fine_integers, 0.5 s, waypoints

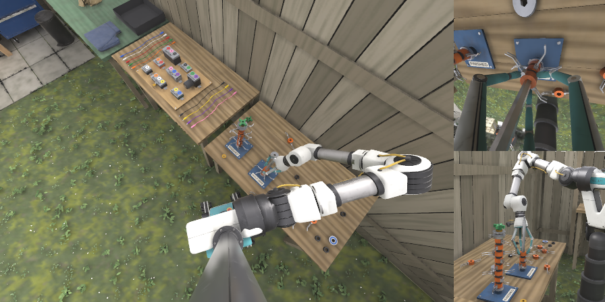R 247 -336 123, 12 30 -95, -99 6 -11, 40, tips 0 -27 198, 21 13 198, -23 13 199. Base. Camera 45 -26 1163, 35 -9 -93, -27 -96 -1
24707,-33583,12263,-19629,20519,1907,3956,0,-2715,19830,2126,1283,19816,-2340,1256,19889,0,0,0

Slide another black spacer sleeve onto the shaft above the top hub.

24730,-33541,12316,-19619,20508,1918,5148,0,-3215,19930,2726,1583,19916,-2840,1656,19890,-11,-1,-3
